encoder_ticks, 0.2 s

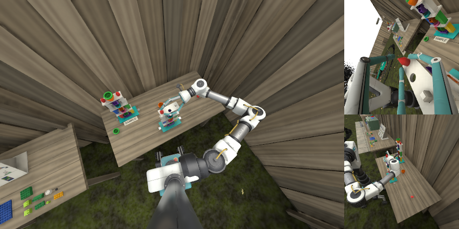R joints 85 66 -90 111 -22 59 -88, 422 -31 372, -25 93 -27, 6 -26 -96, 44, tips 0 -28 200, 25 15 200, -24 14 200. Torso joints 284. Base. Camera 111 -22 1083, 35 -8 -93, -23 -97 0
3017,2801,1022,3313,1803,2720,1045,44,0,-28,200,25,15,200,-24,14,200,284,0,0,2048

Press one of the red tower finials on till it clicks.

3068,2813,1029,3290,1769,2772,1100,44,0,-28,200,25,14,200,-24,14,200,284,0,0,2048
